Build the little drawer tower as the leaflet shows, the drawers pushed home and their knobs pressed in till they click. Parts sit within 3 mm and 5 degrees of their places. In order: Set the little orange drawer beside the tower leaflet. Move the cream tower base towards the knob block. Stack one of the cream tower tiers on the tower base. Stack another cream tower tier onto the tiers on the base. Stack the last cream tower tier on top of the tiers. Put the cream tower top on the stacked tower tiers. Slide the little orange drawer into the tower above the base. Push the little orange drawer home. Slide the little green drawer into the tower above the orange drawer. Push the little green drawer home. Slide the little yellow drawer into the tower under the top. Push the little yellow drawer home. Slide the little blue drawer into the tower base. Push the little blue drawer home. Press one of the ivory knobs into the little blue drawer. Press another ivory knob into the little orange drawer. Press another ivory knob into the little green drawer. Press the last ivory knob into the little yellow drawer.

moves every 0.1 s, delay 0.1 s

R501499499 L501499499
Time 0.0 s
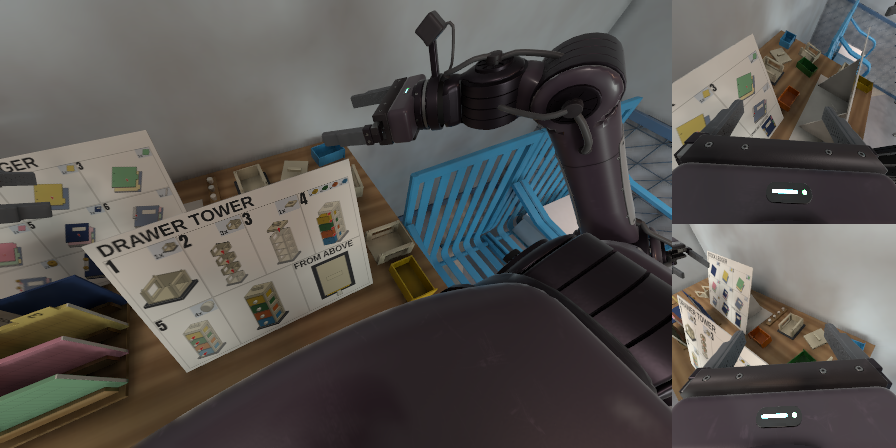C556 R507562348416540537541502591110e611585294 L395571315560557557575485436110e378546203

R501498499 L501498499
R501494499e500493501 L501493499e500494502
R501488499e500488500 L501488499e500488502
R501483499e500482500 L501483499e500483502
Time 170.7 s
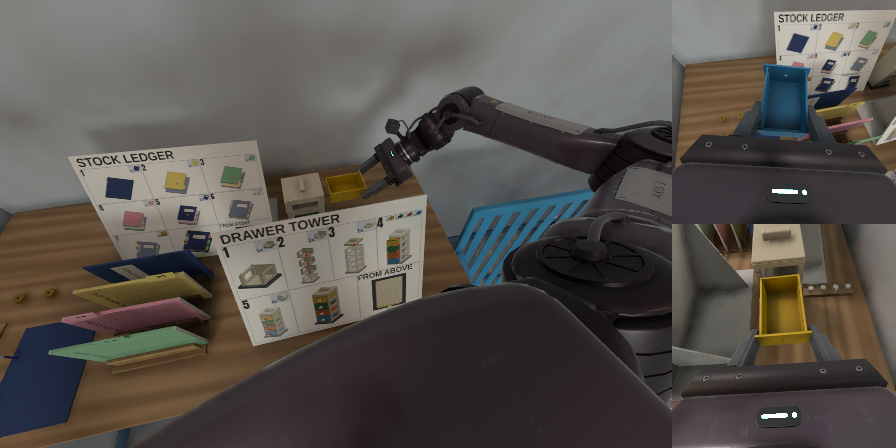C556 R520623365425563483478500598067e609558311 L358581281507562578600500492058e393557166

R492499497500500500500
R493499497
R494499498
hold
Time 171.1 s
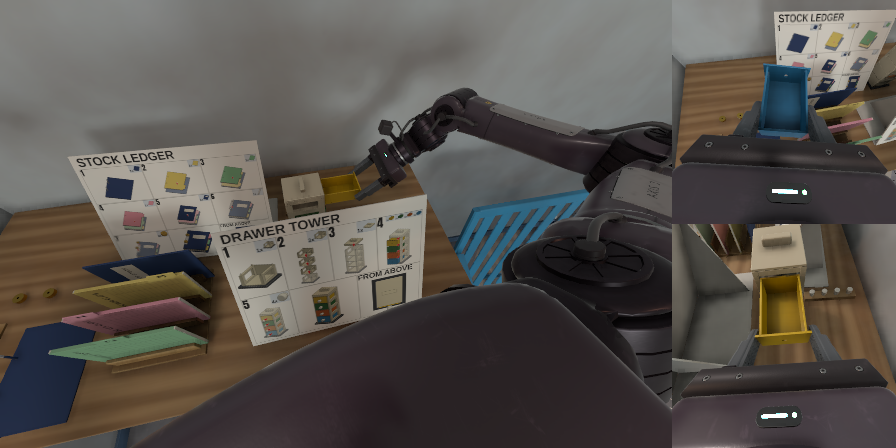C556 R516623364425564483478500598067e608559312 L358581281507562578600500492058e393557166

hold
hold
R493500497
R486500495
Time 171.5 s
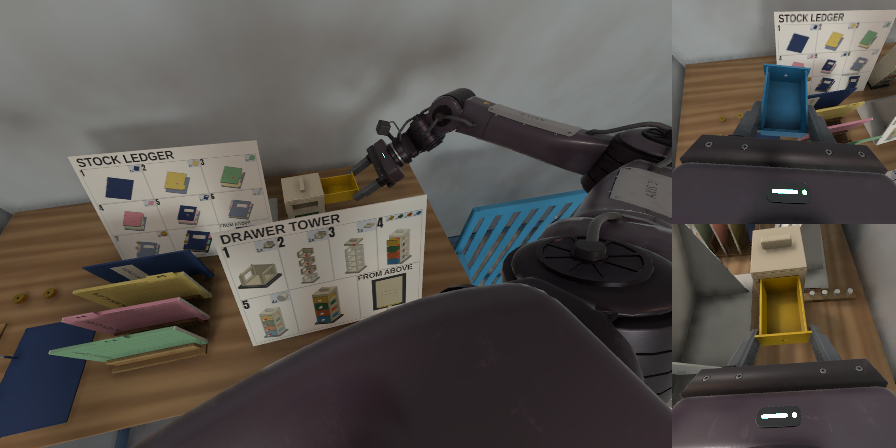C556 R515623364425564483478500598067e608559313 L358581281507562578600500492058e393557166

R479500494
R476499494
R476499493
R479499494
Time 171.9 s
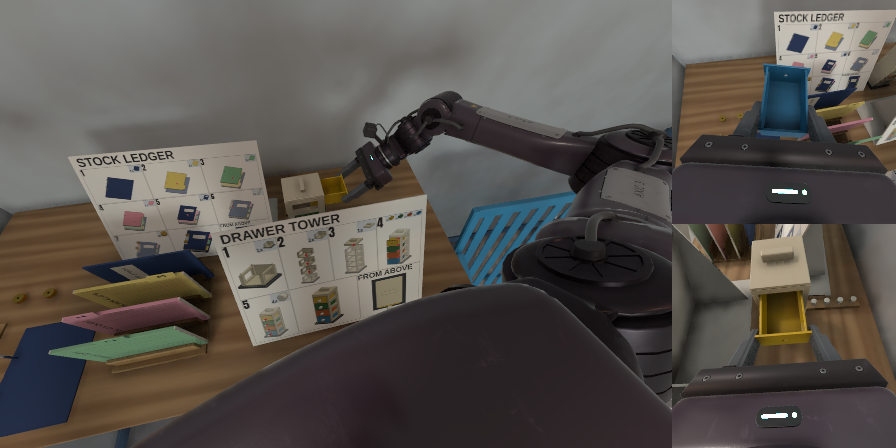C556 R506623362425564483478501598067e605562315 L358581281507562578600500492058e393557166

R484500495
R489500496501500500514
R495500497500500500509
hold
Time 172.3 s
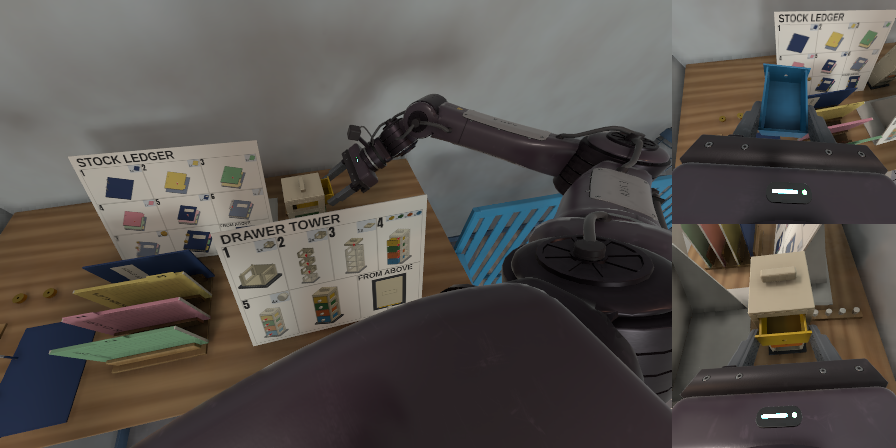C556 R499623360425564483478500598067e603564317 L358581281507562578600500492058e393557166

hold
hold
hold
R502500500
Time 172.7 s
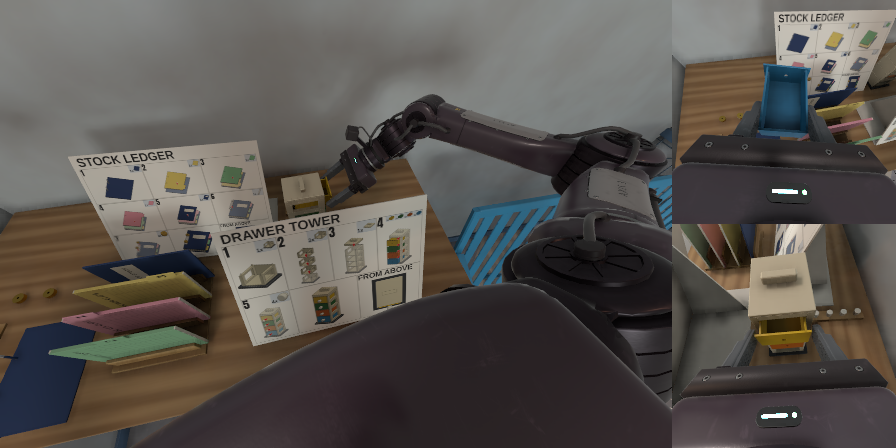C556 R498623360425564483478500598076e602564317 L358581281507562578600500492058e393557166

R506500501
R511501501
R514501502
R512501502
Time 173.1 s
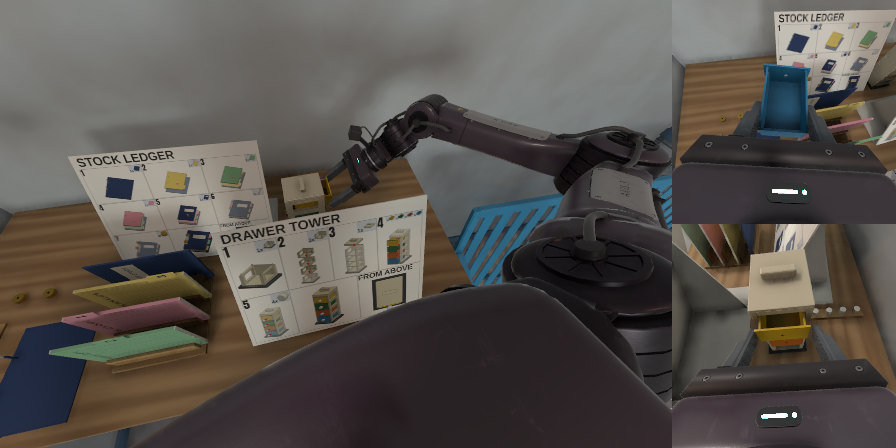C556 R501624361425564483478500598076e603563316 L358581281507562578600500492058e393557166

R508501501
hold
hold
R500499499500500500470
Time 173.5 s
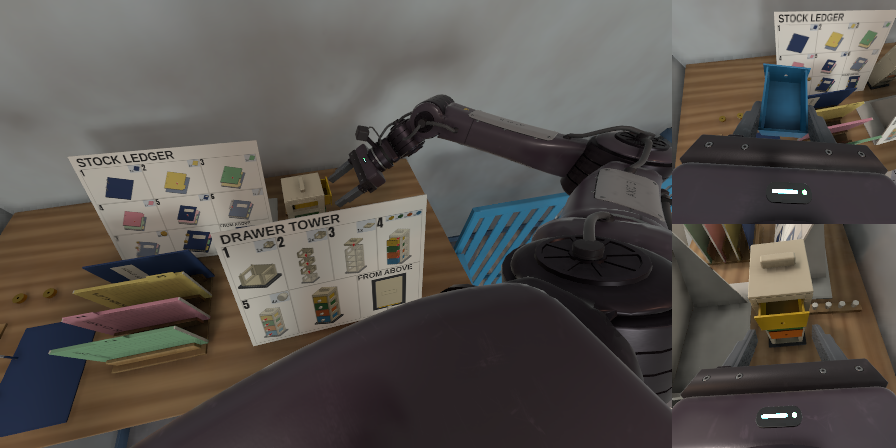C556 R504624361425564483478500598076e604563316 L358581281507562578600500492058e393557166

hold
hold
hold
hold
hold
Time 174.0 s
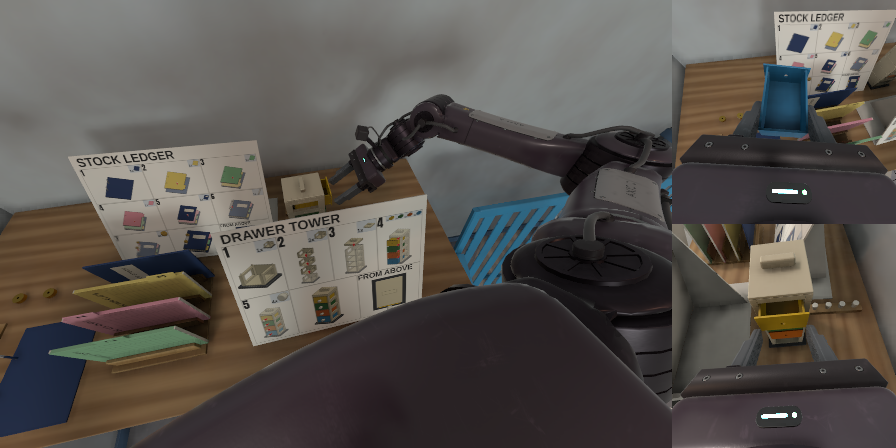C556 R504624361425564483478501598053e604563316 L358581281507562578600500492058e393557166

R500499499
R496499498
R492499497
R491500497
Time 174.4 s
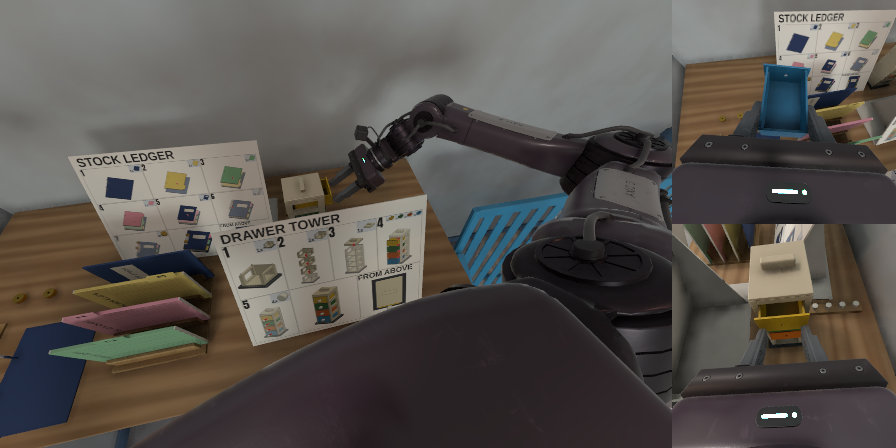C556 R503624361425564483478501598046e604563316 L358581281507562578600500492058e393557166

R491500497
R492499497
R495499498
hold
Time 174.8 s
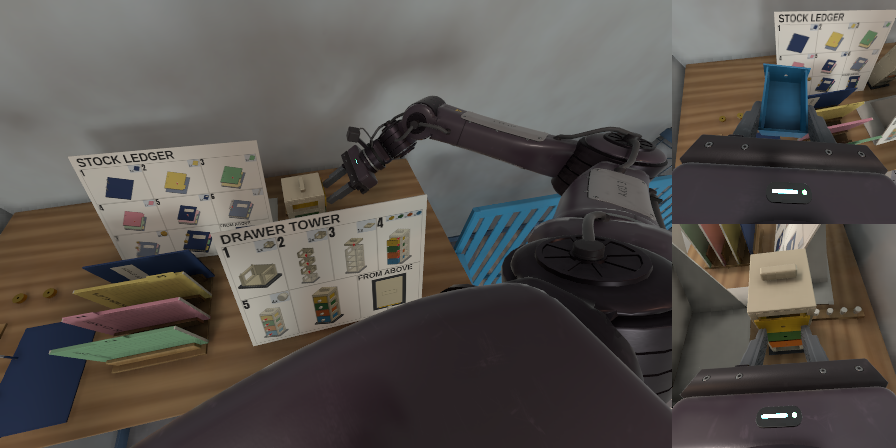C556 R499624360425564483478501598046e602564317 L358581281507562578600500492058e393557166

R500500499
hold
hold
R508496501 L507501505500502500500
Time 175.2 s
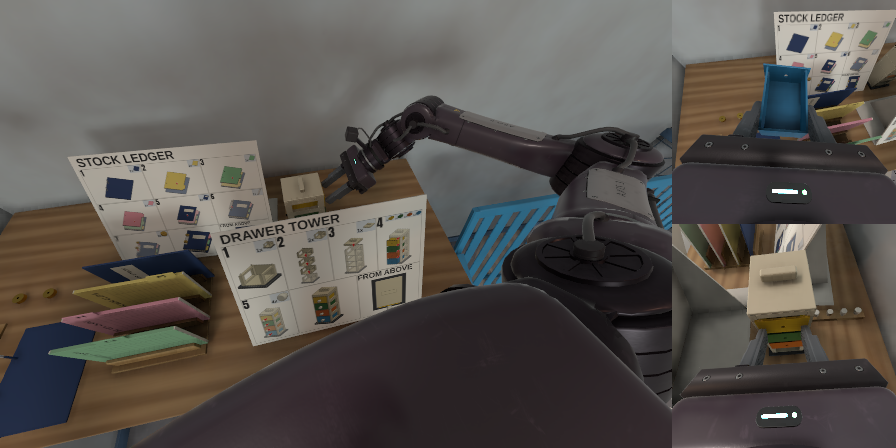C556 R498624360425564483478501598046e602564317 L358581281507562578600500492058e393557166

R517492503500500500540 L514503511500505500500
R522483504500499500540 L524504520500509500500
R519475503500498500540 L533505527500512500500
R506471500500496500540 L537508531500514500500
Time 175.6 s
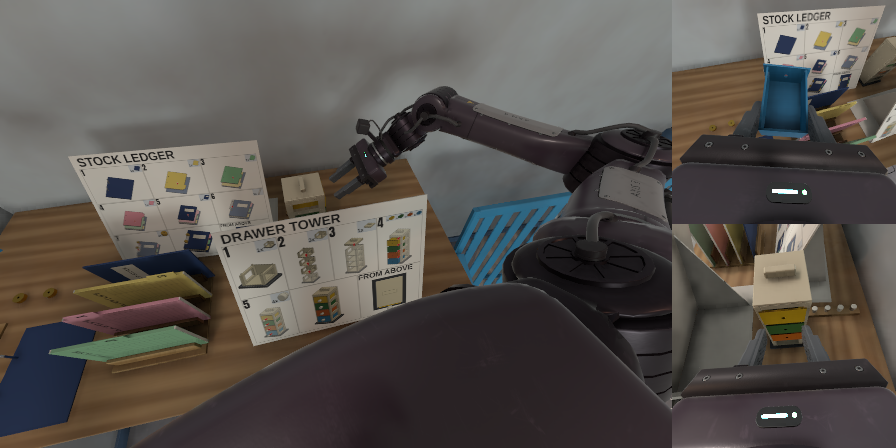C556 R505619362425564482477501597055e605562316 L365583288515562577598500482058e391556168

R491472496500495500500 L538508533500515500500
R474474493500493500500 L538509533500515501500
R462475489500492500500 L538508532500515501500
R456477488500492500500 L538508532500514500500
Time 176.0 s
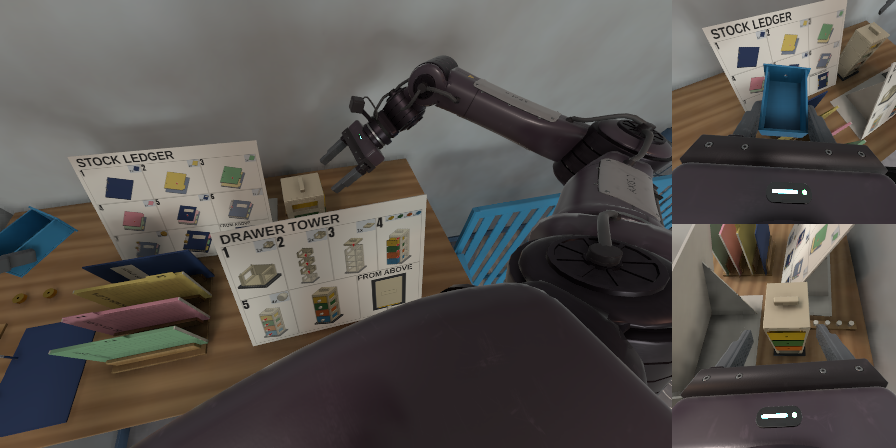C556 R498607360427564476469500595088e601560319 L382587302531563571592500460058e385550178

R454479487500491500500 L539508532500515500500e487484539
R453481486501491500500 L539508532500515500500e489482543
R453481486501492500500 L538507531500514500500e491486544
R453481486500492500500e456487520 L537507529500514500500
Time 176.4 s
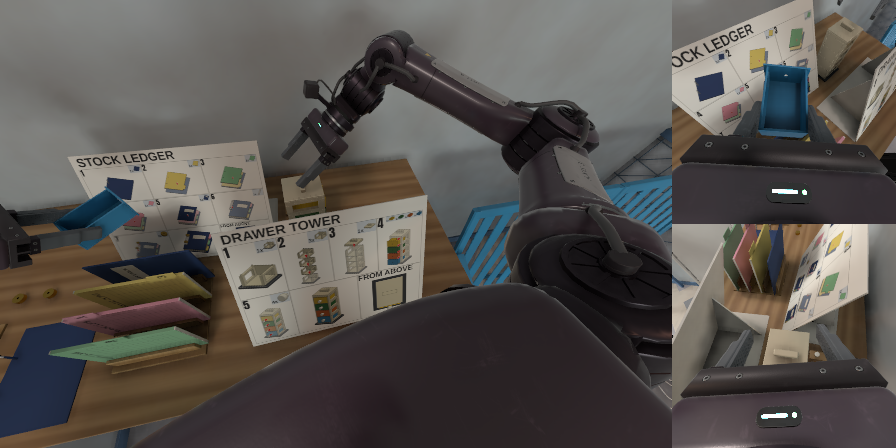C556 R478598354431564467457500590088e586562329 L399591317546564562580500440058e380543194

R453482487500492500500e455482516 L533506526500512501500
R453482487500492500500e452479514 L524505519500509501500
R454482486500492500500e450479510 L516503512500506500500
R453481486501492501500e449477506 L508500505
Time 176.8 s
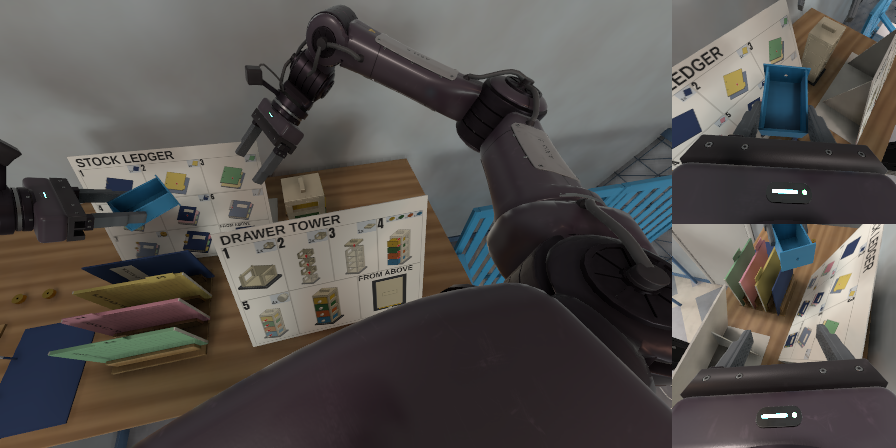C556 R459592350435564459447501585088e567555336 L411594326555564553570500429058e378539211

R453481486501492501500e446475501
R456482487500492500500e443474497
R459484488500493500500e444473490
R469488491501495500500e457477489
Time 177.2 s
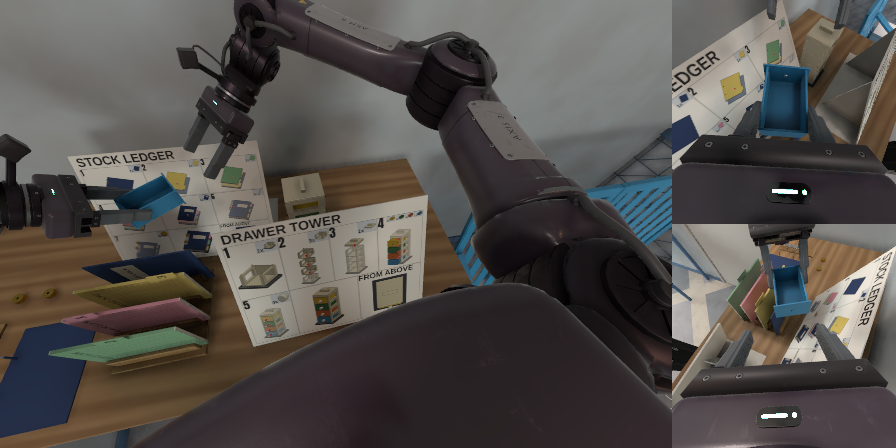C556 R436583344442564450436501576088e545544337 L413594328556564552568500427058e378539213

R481491494501497501500
R493495497500498501500
R500498499
hold
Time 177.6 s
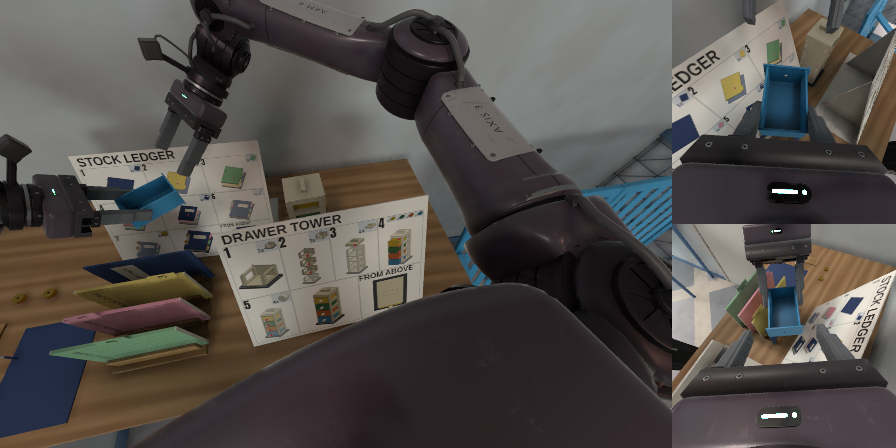C556 R428580342444564448432500573088e532537334 L413594328556564552568500427058e379539213

hold
hold
hold
R503500498 L501500498
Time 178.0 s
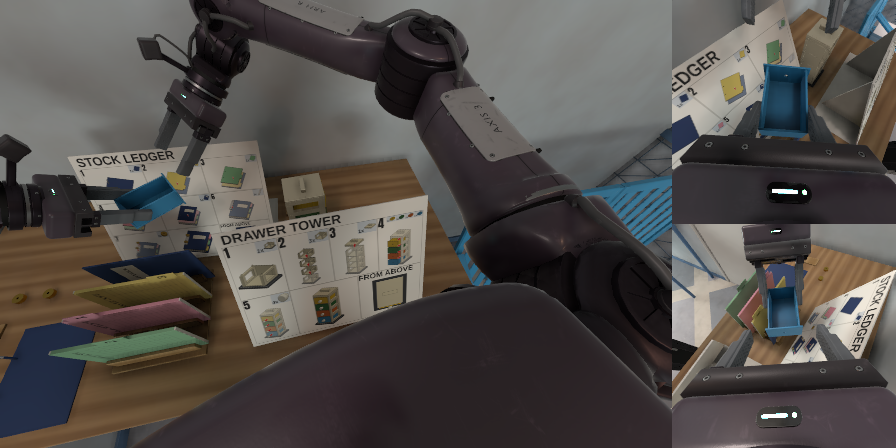C556 R428580342444564448432500573088e531537334 L413594328556564552568500427058e378539213

L500500498
R503500498
hold
hold
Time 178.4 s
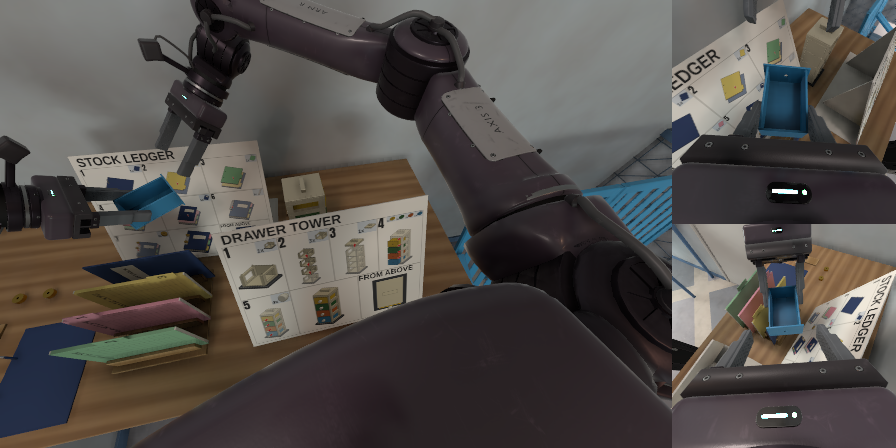C556 R428580342444564448432500573088e532537334 L412595327556564552568500427058e378539213

hold
R499506496
R495514492
R492521489
R491523488
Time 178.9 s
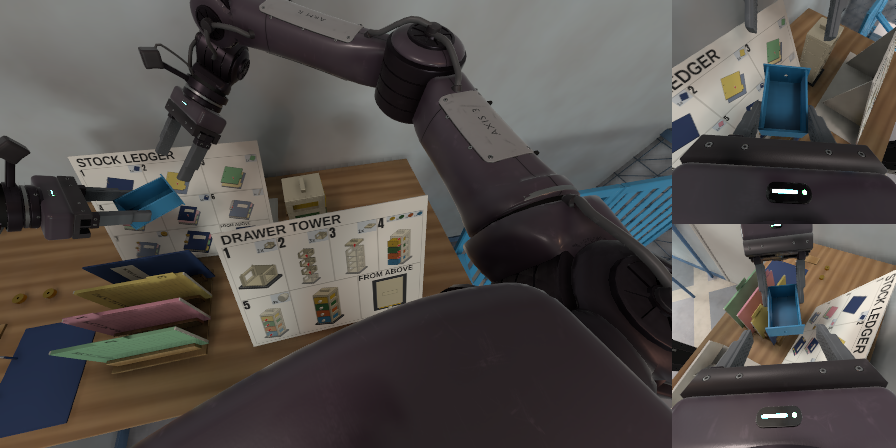C556 R427584341444564448432500573088e531539334 L412595327556564552568500427058e378539213

R492521489500500499500
R494517491
R496513493
R497509495
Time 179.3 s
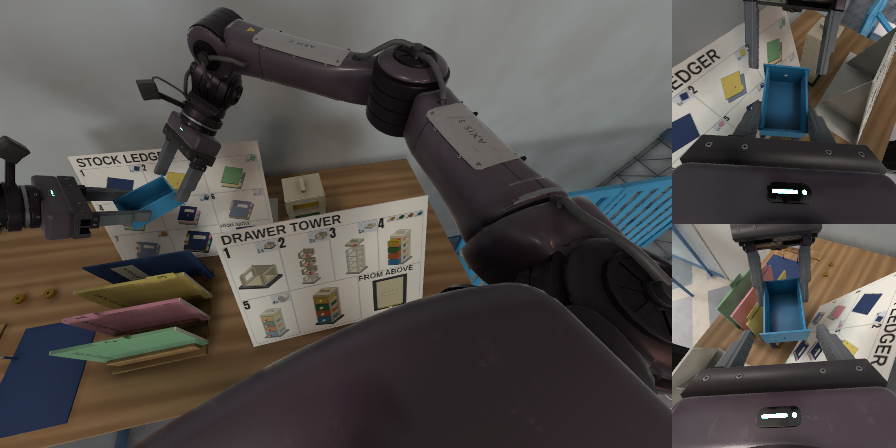C556 R423593337445565448432501573088e529544334 L412595327556564552568500427058e379539213

R499504497
hold
hold
R502499499501500500460
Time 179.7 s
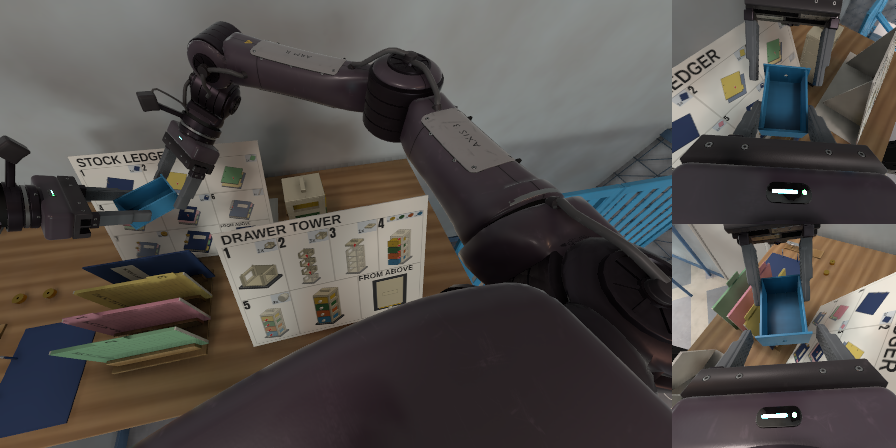C556 R421596335445565448432501573088e528546334 L412595327556564552568500427058e379539213

R502499499501500500460
R502499499500500500460
hold
hold
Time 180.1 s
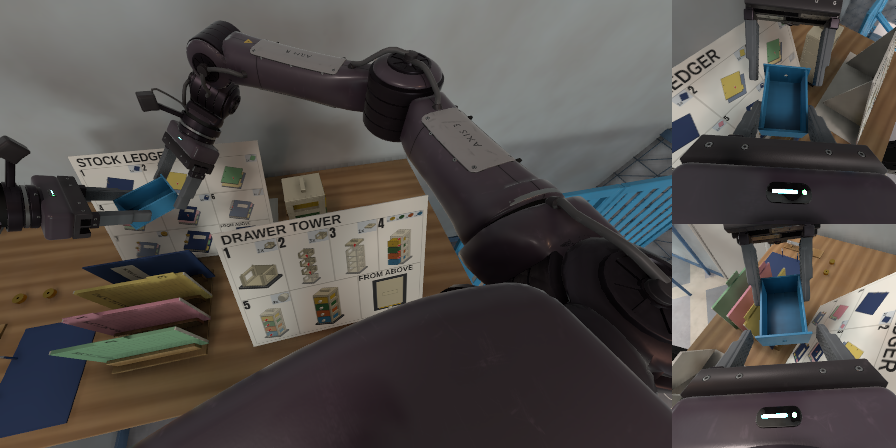C556 R421596335445565448432501573086e528546334 L412595328556564552568500427058e379539213

R502500499500500500460
R502500499500500500460
R502499499500500500490
R502499498500500500490
R502499498500500500490
hold
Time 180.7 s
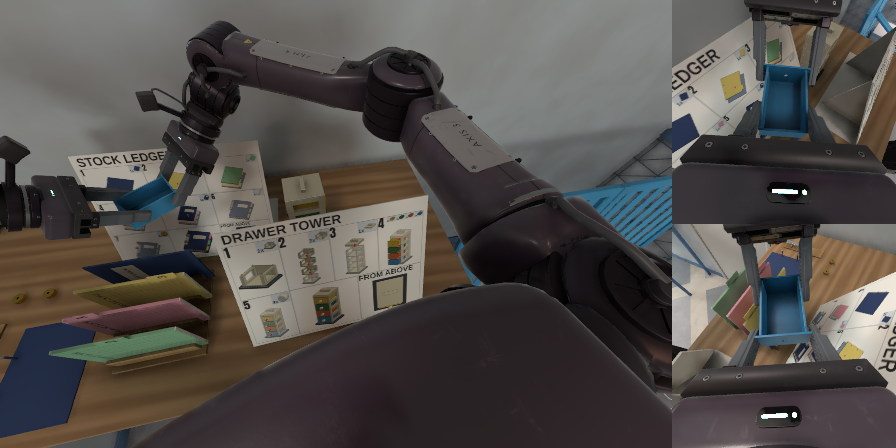C556 R421596335445565448432501573067e528546334 L412595327556564552568500427058e379539213

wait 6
L502499500500500500520
hold
hold
hold
hold
hold
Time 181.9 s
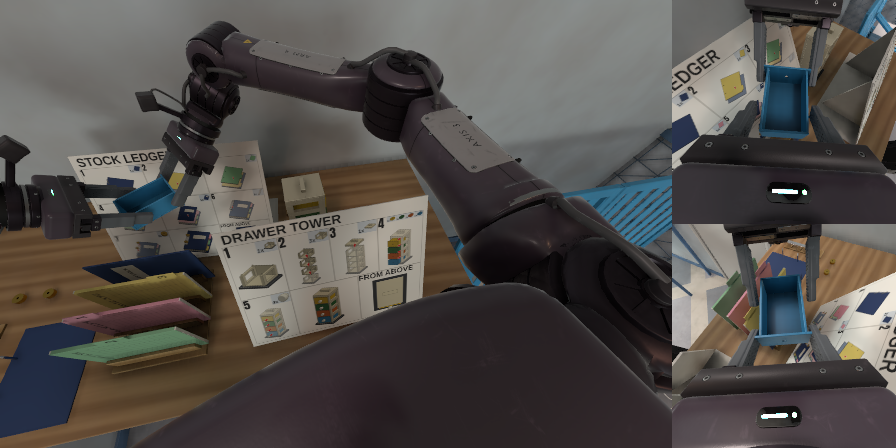C556 R421596335445565448432501573067e528546334 L412595328556564552568500427078e379539213

L501499498
L497493494
L492485490
L487477486
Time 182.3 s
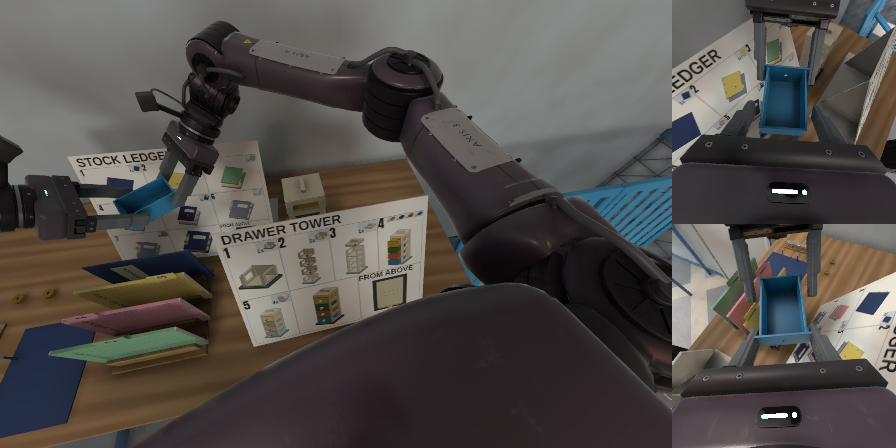C556 R421596335445565448432501573067e528546333 L411593326556564552568499427078e379539212

L484473483
L486477485
L491484489
L496491495
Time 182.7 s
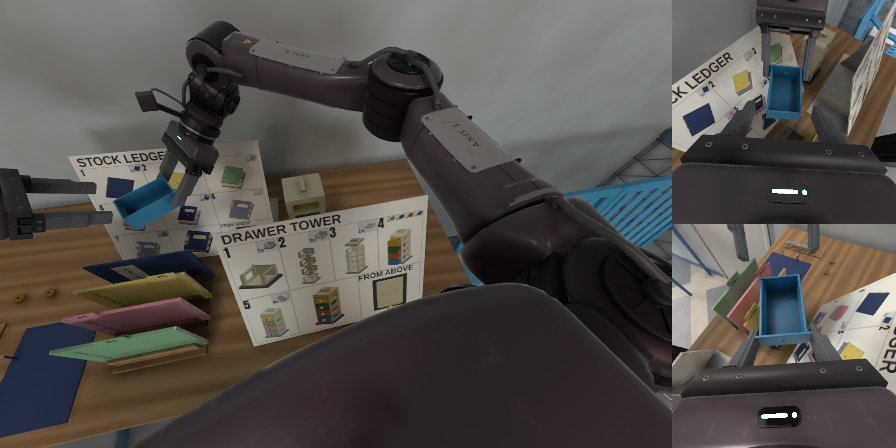C556 R421596335445565448432501573067e528546334 L404583320556564552568500427078e379538206

hold
hold
L502500499
R504499499 L502499498
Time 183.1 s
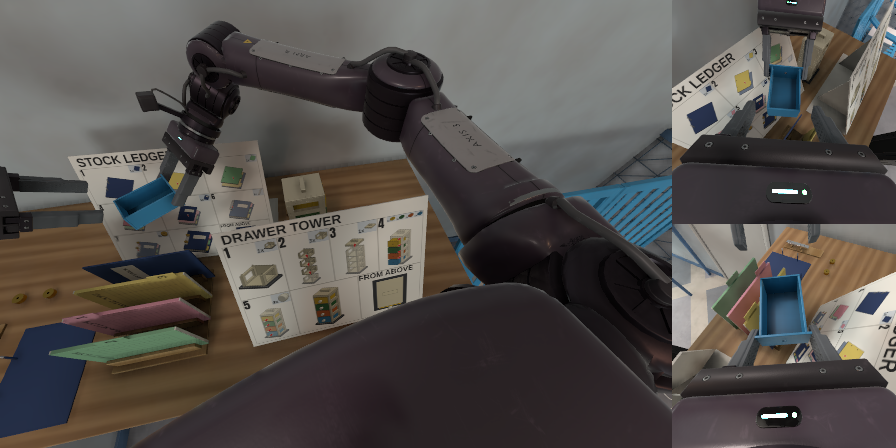C556 R421596335445565448432501573067e528546334 L403582319556564552568499427078e379537205

R512499501500501501500 L499499494501499500500
R522499502500503501500 L496500490501497500500
R534500504500504500500 L496507482500493500500
R543500506500505500500 L496516475500489500500
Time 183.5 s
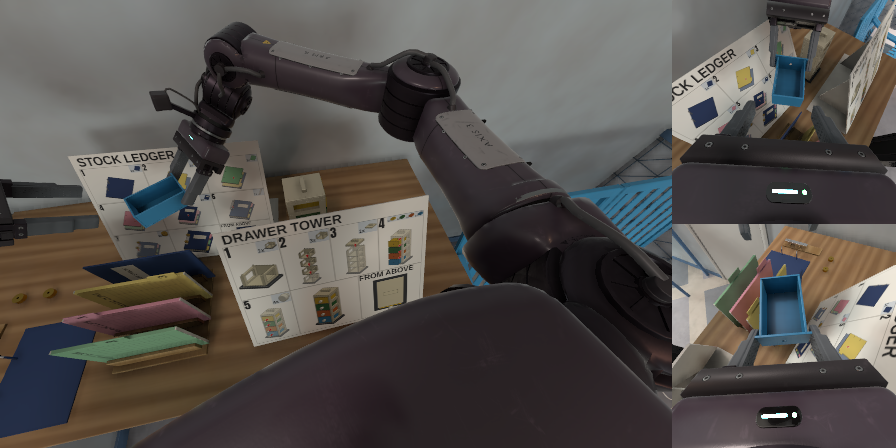C556 R427596336443565450434500575067e535547336 L402582316555563555571500429078e379538202

R547500507499506500500 L495525468501485500500
R548500506499506500500 L494528465501483500500
R547500506500505500500 L494528465501483499500
R547500507500505500500 L495526469501485499500
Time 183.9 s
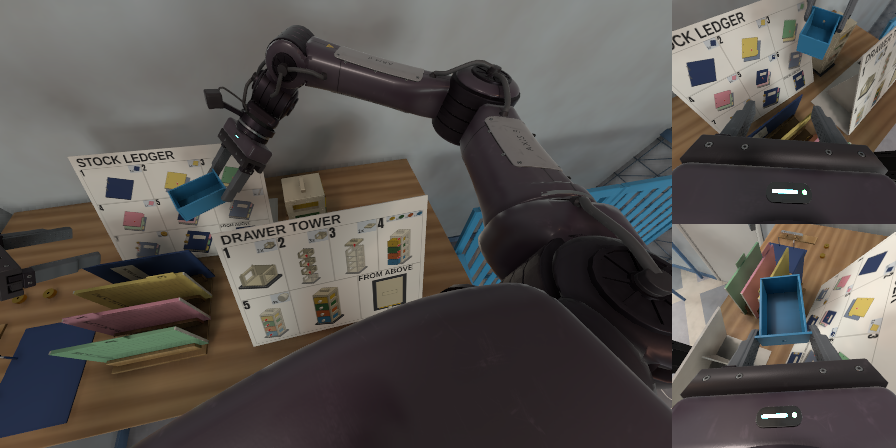C556 R447596340439565455441500581067e556552338 L399594303541563566585500448078e383548183

R547501509499506500500 L496521476501488500500
R548501509499506501500 L498513485501492500500
R548501508500505500500 L500506493
R547500508500506500500 L501502497499499500500
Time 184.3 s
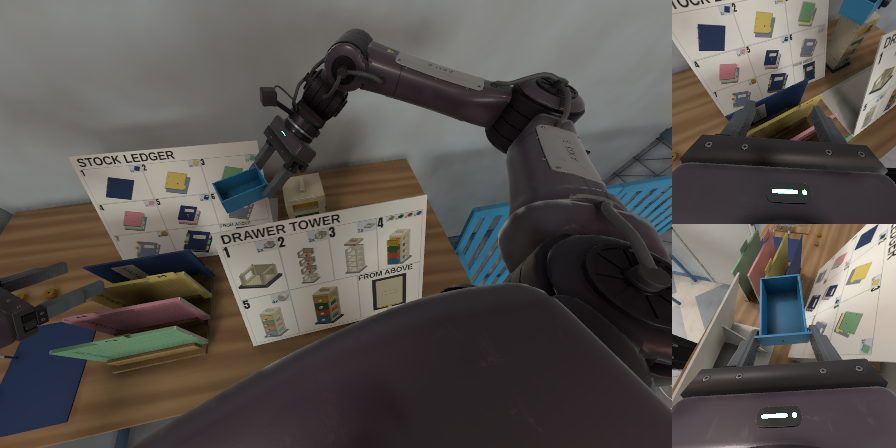C556 R465597343435565460448500585067e577554334 L397601294530561573592500461078e391554169

R547501508499506500500
R547501507499506500500
R547500507500505500500
R547500507500505500500
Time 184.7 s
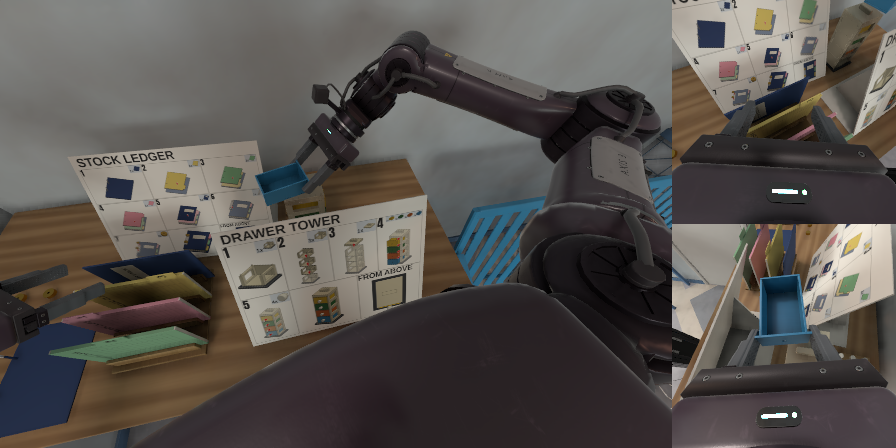C556 R488597347431564467457501590067e595553325 L396602294530562573593500462078e391554168

R547500507500506500500
R547501507500506500500
R546501507500506500500
R544503508500505500500
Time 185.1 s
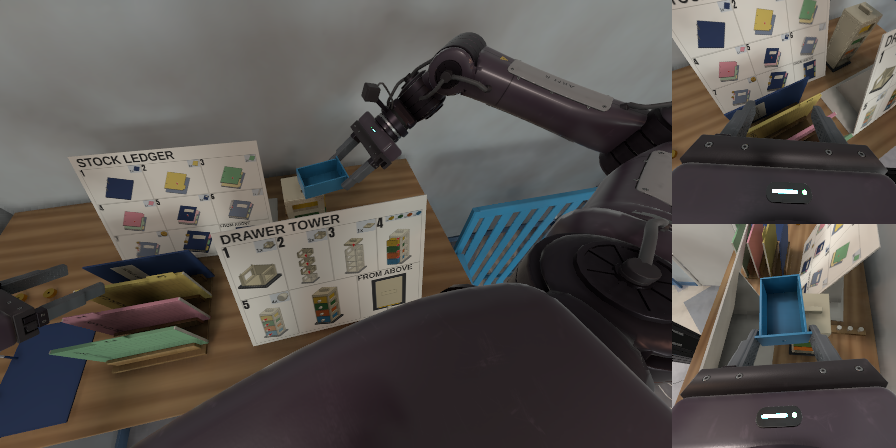C556 R508598350428564473466500594067e608551313 L396602294530562573593500462078e391554169

R537508508500505500500
R528516507499504500500
R518526508500503500500
R509534509500503500500
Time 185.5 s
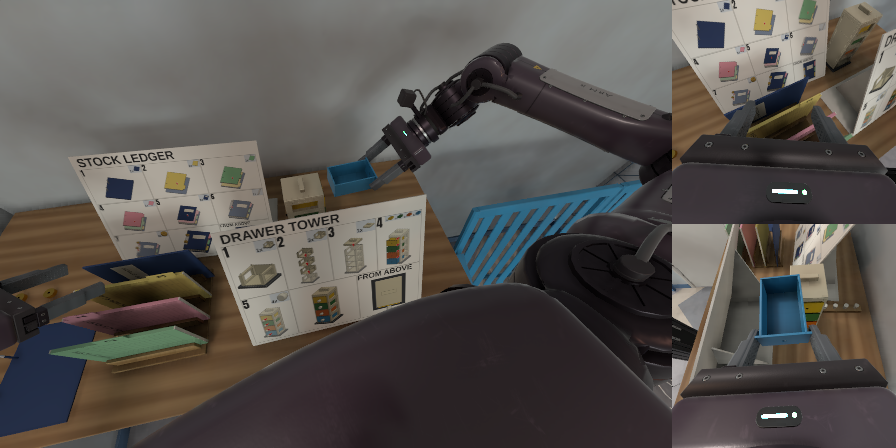C556 R523603354426564478472501596067e615550304 L396602294530562573593500462078e390554169

R501540508
R497544508500502500500
R496546508 L500499499
R496546508
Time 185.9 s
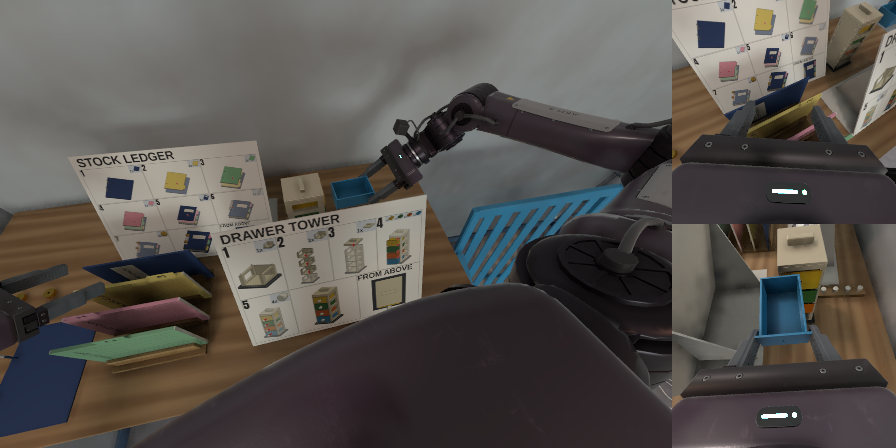C556 R523621358426564480475501597067e613552307 L396602294530562573593500462078e390554169

R496545508501502500500
R495545508
R496545508
R496542508500501500500e481516515
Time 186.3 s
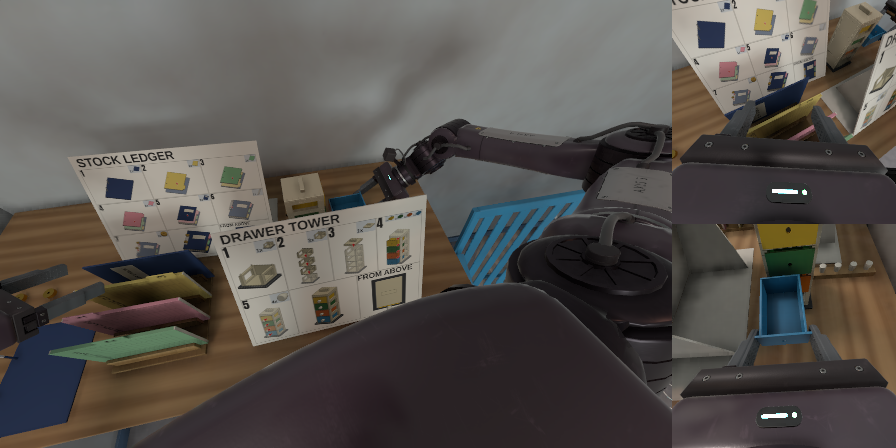C556 R521642362425564481476501597067e607559313 L396602294530562573593500462078e390554169

R497533506500502500500
R498522504
R499511500
hold
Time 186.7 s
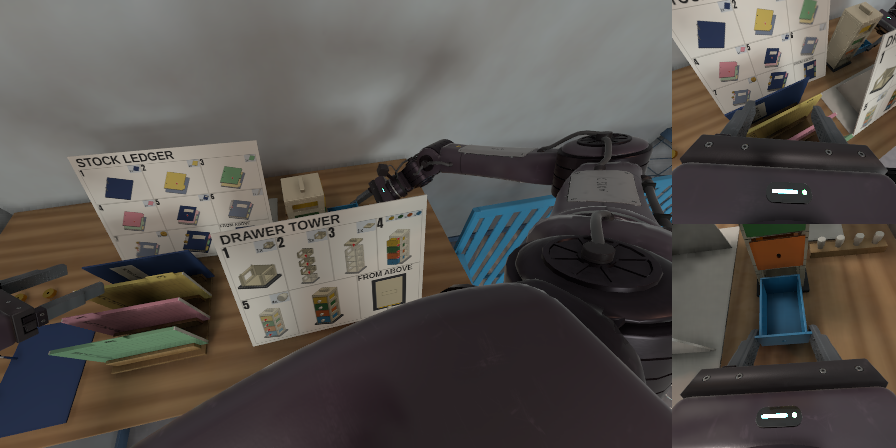C556 R520654365425564482478501598067e601565318 L396602294530562573593500462078e391554168

hold
hold
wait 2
R500499500
R499498501
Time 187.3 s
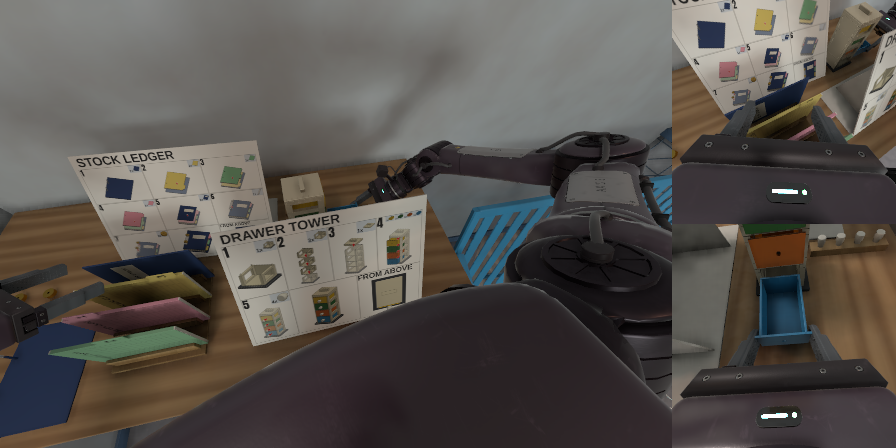C556 R520655365425564483478501598067e601565318 L396602294530562573593500462078e391554169

hold
hold
hold
R497499498
R494500497501500500500
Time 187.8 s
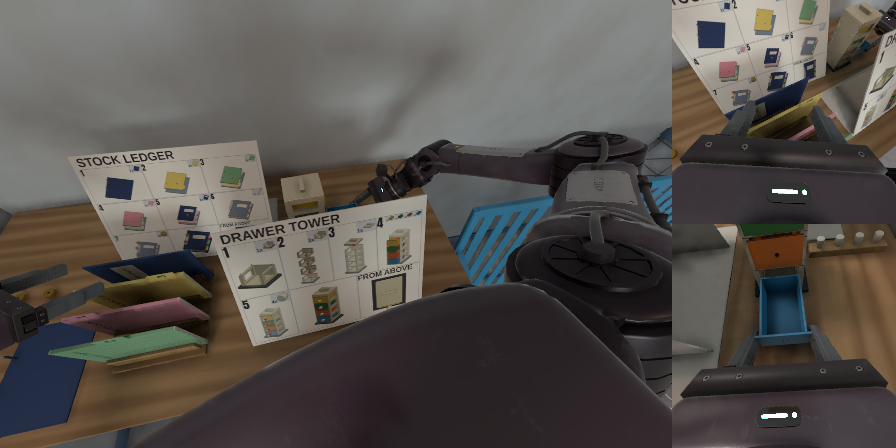C556 R519655365425564483478501598067e601565318 L396602294530562573593500462078e391554169

R493500497
R493499497
R493499497
R494499498
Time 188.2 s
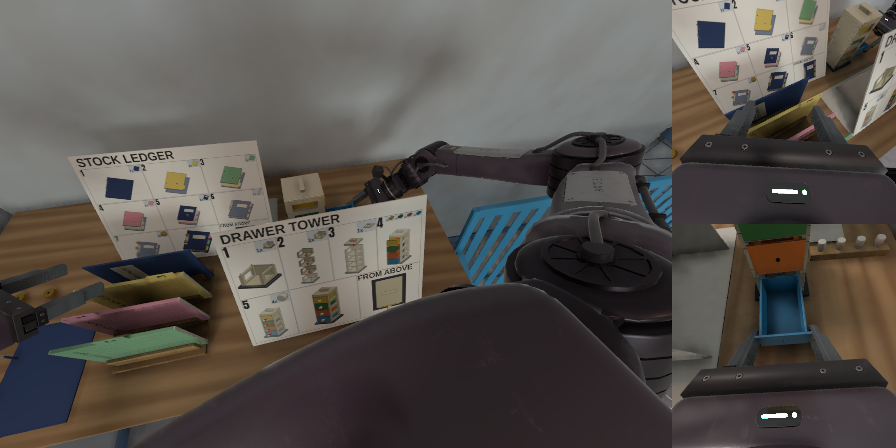C556 R516655364425564483478500598067e600566319 L396602294530562573593500462078e391554169

R496499498
hold
hold
hold
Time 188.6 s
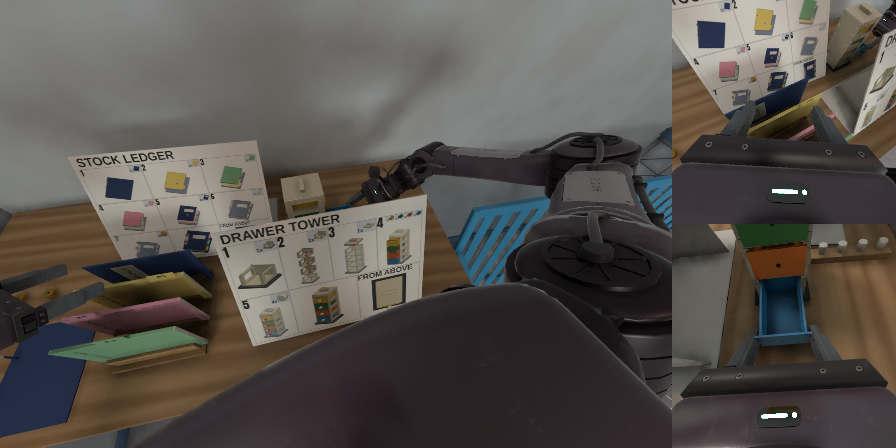C556 R515655364425564483478500598067e600566319 L396602294530562573593500462078e391554169

R494500498
R486500496
R479499494
R476499494
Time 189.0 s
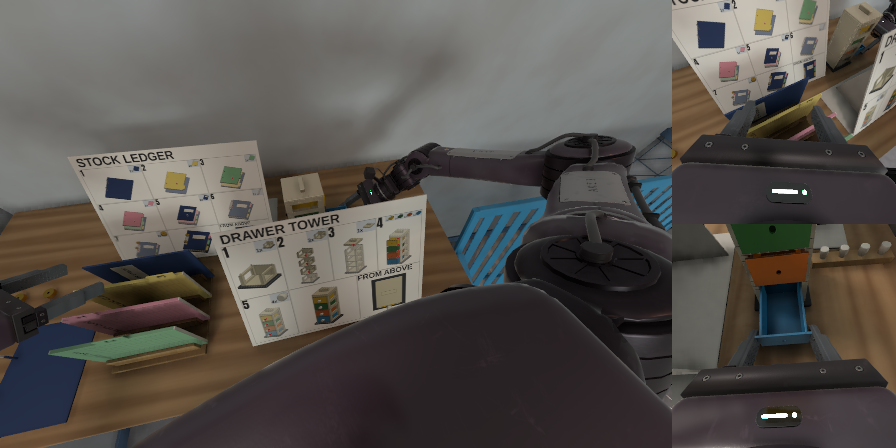C556 R510655363425564483478500598067e599567319 L396602294530562573593500462078e391554169

R477500493
R479500494
R484500495
R489500496500500500514
